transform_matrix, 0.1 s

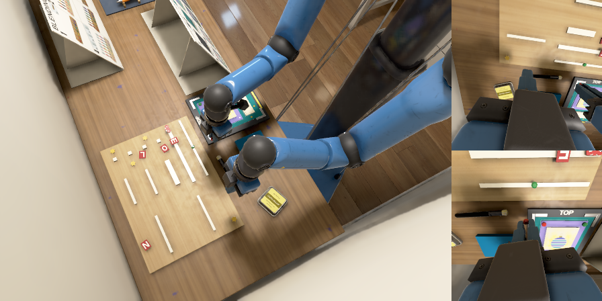R 456 -63 63, 0 1 -100, 18 -98 -1, 11. L 502 131 135, 21 -1 -98, -4 -100 0, 0. Base. Camera 686 328 1022, -23 -32 -92, -89 45 6
right matrix: 0.983 0.183 0.002 0.456 0.183 -0.983 0.009 -0.063 0.004 -0.008 -1.000 0.063; gripper: 0.011
left matrix: 0.977 -0.042 0.209 0.502 -0.040 -0.999 -0.012 0.131 0.209 0.003 -0.978 0.135; gripper: 0.000
base: 0.000 0.000 0.000

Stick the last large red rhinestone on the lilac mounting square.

right matrix: 0.991 0.132 -0.006 0.421 0.132 -0.991 0.000 -0.103 -0.006 -0.001 -1.000 0.063; gripper: 0.007
left matrix: 0.977 -0.042 0.209 0.503 -0.040 -0.999 -0.012 0.131 0.209 0.003 -0.978 0.134
